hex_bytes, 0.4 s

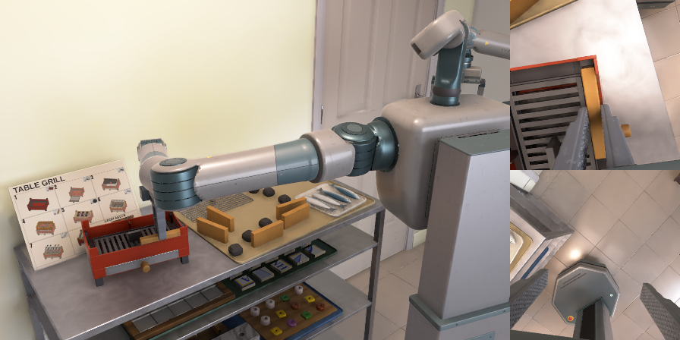R 662 503 1597, 0 100 0, 93 0 -36, 128. L -288 751 1264, 0 100 0, 42 0 -91, 17. Base. Camera 873, 0 40 92, 100 1 0

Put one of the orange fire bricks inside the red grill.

8008008008008008000007F57FA8077F98167FFBF2800800800
